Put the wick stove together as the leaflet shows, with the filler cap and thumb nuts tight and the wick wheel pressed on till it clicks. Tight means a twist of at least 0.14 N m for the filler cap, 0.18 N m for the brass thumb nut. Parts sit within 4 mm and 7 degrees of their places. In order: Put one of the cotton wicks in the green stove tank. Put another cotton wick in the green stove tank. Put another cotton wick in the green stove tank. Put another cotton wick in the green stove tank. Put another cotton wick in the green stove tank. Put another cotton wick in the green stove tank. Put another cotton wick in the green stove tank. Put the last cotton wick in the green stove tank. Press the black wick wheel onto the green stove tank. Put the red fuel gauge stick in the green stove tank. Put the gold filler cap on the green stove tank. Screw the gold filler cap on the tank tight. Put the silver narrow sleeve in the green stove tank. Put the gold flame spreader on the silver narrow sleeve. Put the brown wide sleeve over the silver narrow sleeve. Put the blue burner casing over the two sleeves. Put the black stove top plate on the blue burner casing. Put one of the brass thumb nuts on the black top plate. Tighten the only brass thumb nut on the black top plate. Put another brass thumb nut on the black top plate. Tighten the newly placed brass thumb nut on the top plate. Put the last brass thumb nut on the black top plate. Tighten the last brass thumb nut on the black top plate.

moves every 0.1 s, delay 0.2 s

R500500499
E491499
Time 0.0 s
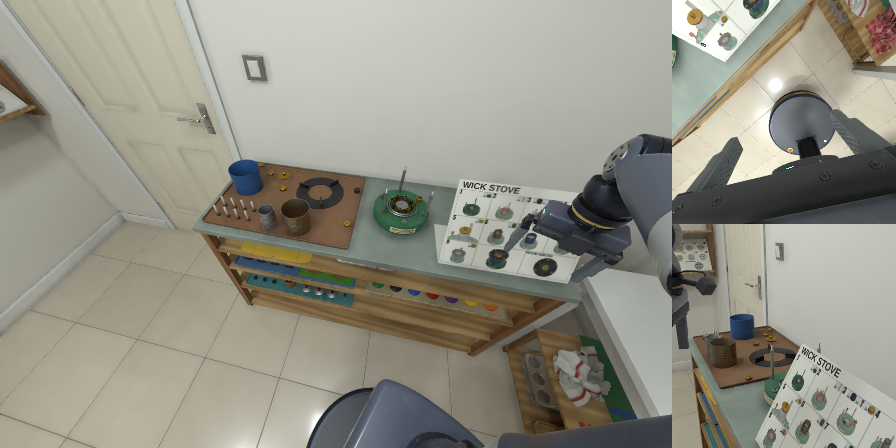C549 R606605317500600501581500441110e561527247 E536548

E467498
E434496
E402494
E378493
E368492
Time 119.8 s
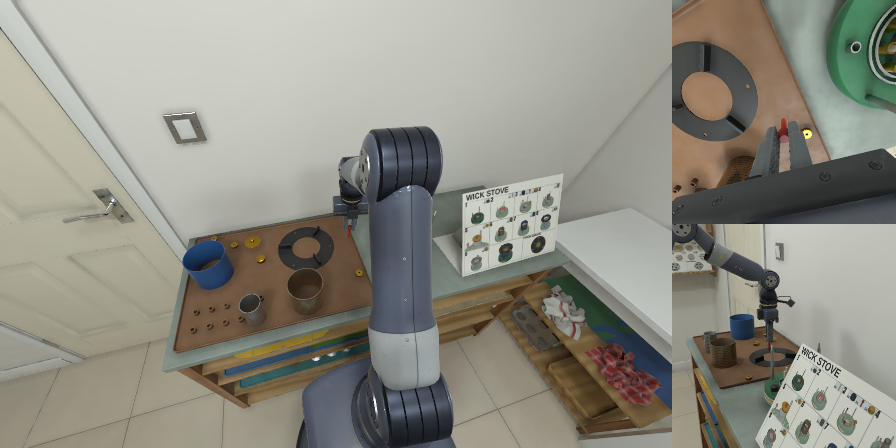C546 R518649395499600499599501513013e525546324 E484545

R543502526500493499500
R541505526500494499500
R534510521501495500500
R523515513501497500500
R511513506
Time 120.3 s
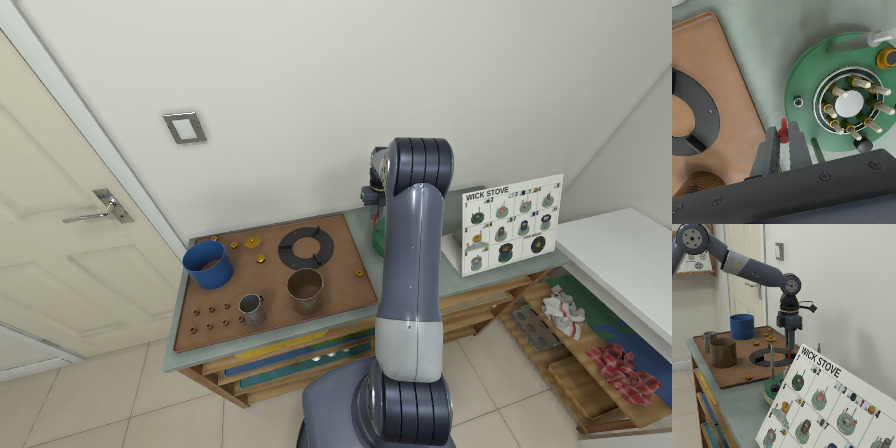C546 R540652409499600500597501526013e535555334 E484545

R504506502
hold
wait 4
R499499498
hold
hold
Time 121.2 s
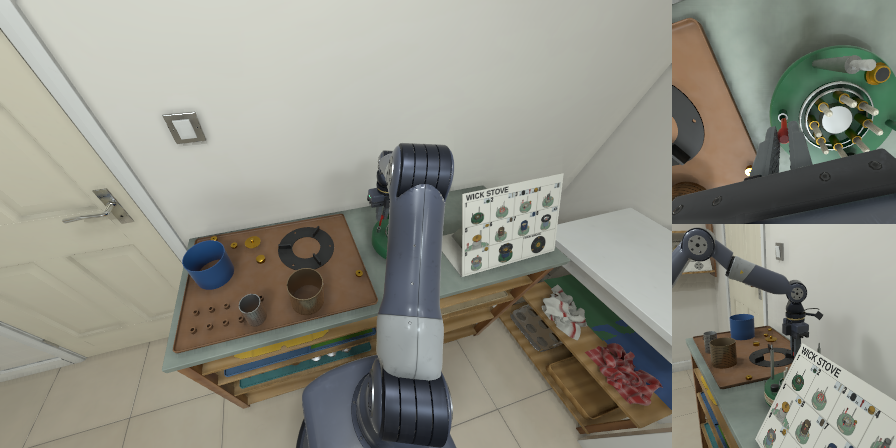C546 R543656411500600500596500526013e537557336 E484545

hold
R499503498
R498505498
R499506499
R500506499
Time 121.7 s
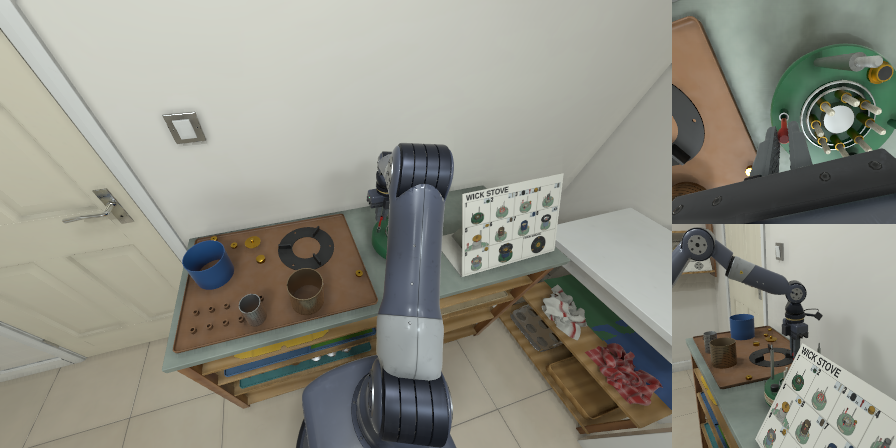C546 R542657410500600500596500526013e537557336 E484545

R500508499
R500509499
R500511499
R500511499
R500507499
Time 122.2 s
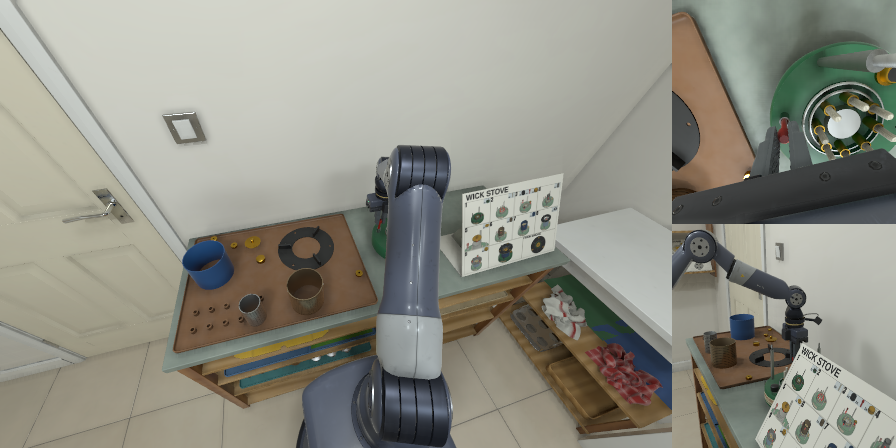C546 R543661410500600500596500526013e537559337 E484545

hold
hold
R500500499500500500534
hold
hold
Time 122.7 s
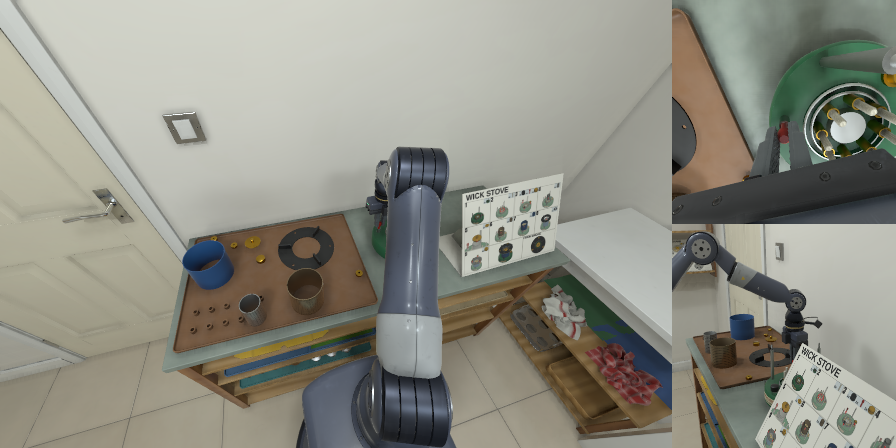C546 R543664410500600500596500526019e537560338 E484545

R500499499
hold
hold
R500493499
R500482499
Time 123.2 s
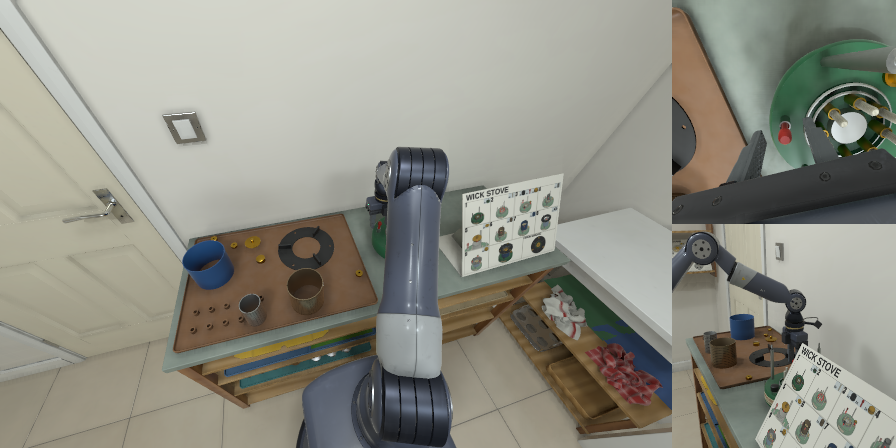C546 R542664410500600500596500526047e537560338 E484545

R492476497500498500500
R479479494500495500500
R465486492500492500500
R455493489500489500500
R449498488500486500500
